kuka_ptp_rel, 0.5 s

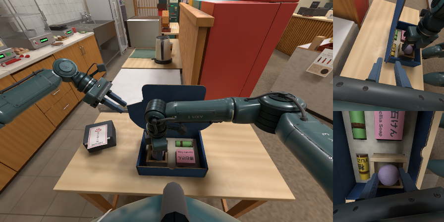R joints 81 8 -97 93 -99 81 -19, 392 49 74, 0 2 -100, -96 -27 -1, 49. L joints 65 54 -57 89 115 -79 -61, 498 197 210, 0 -72 -70, -100 0 0, 30. Torso joints 401. Base. Camera 113 4 534, 75 3 -66, 4 -100 0

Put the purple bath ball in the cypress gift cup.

R: PTP_REL {A1 -0.01, A2 0.01, A3 -0.02, A4 -0.03, A5 0.03, A6 0.01, A7 -0.08}
R: GRIP(60.2)
